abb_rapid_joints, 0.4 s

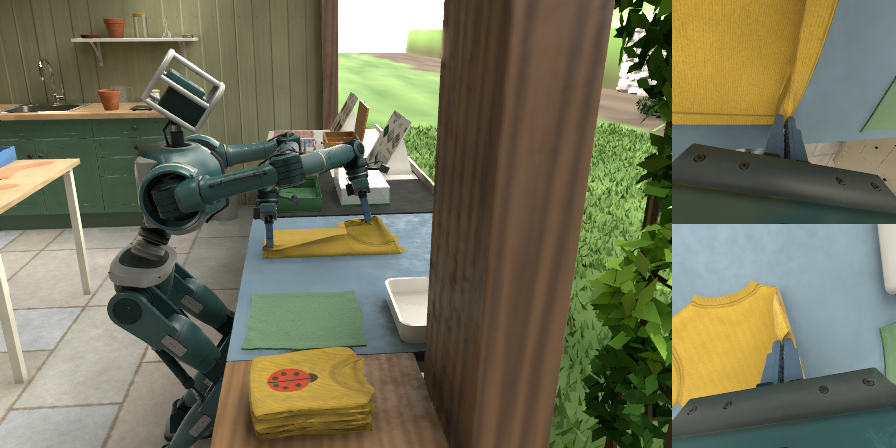R joints 104 4 -100 58 -93 95 -125, 590 -56 914, 21 -27 -94, -7 -96 26, 4. L joints 96 15 -95 122 86 -64 110, 289 -77 844, 1 -36 -93, 1 -93 36, 4. Torso joints 264. Base. Camera 372 -1655 1454, 7 94 -33, 100 -8 -1
T_ROB_R: MoveAbsJ [103.6,3.6,-100.5,58.3,-92.7,94.5,-124.8], vmax, fine, tool0;
T_ROB_R: g_MoveTo 3.6;
T_ROB_L: MoveAbsJ [96.1,14.7,-95.1,121.8,85.9,-64.1,109.5], vmax, fine, tool0;
T_ROB_L: g_MoveTo 3.5;
Set_torso [264.1];
Set_base [0.0,0.0,0.0];

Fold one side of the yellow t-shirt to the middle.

T_ROB_R: MoveAbsJ [101.5,-6.2,-103.7,51.4,-96.2,94.4,-121.0], vmax, fine, tool0;
T_ROB_R: g_MoveTo 0.8;
T_ROB_L: MoveAbsJ [92.7,21.9,-95.5,126.8,80.8,-58.5,108.5], vmax, fine, tool0;
T_ROB_L: g_MoveTo 1.0;
Set_base [-0.2,0.1,0.0];
